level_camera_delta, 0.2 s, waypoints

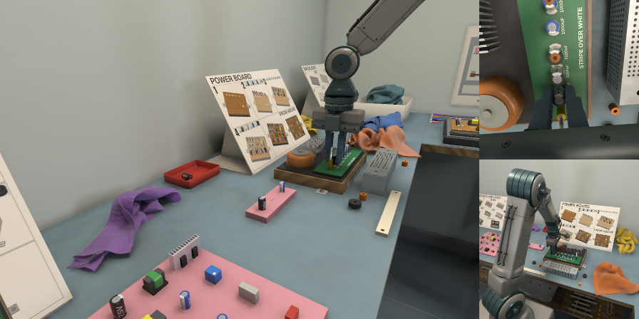R 228 240 642, -1 100 0, 82 0 -58, 15. Base. Camera 1105, -1 35 94, 100 4 0

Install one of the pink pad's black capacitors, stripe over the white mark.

R500505500500500500495
